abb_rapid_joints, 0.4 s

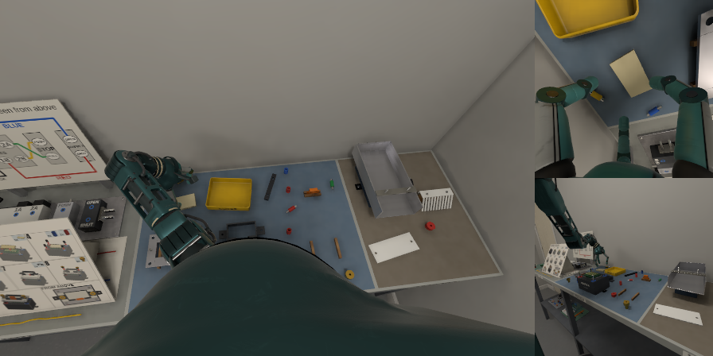R joints -35 34 66 -41 -95 -96, 530 227 923, 4 2 -100, -59 81 -1, 84, tips 0 -50 152, 44 25 152, -44 25 153. Torso joints 768. Base. Camera 98 -11 1648, 51 -8 -86, -16 -99 0
MoveAbsJ [-35.0,34.3,66.0,-40.5,-94.8,-95.8], vmax, fine, tool0;
g_MoveTo 84.5;
Set_thumb [0.0,-50.4,152.2];
Set_index [43.7,25.3,152.5];
Set_middle [-43.9,25.3,152.6];
Set_torso [768.4];
Set_base [0.0,0.0,0.0];

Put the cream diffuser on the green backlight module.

MoveAbsJ [-34.8,36.6,61.5,-40.0,-95.2,-96.3], vmax, fine, tool0;
Set_thumb [0.0,-50.6,152.3];
Set_index [43.9,25.5,152.5];
Set_middle [-44.3,25.1,152.6];
Set_base [-0.1,0.0,0.0];
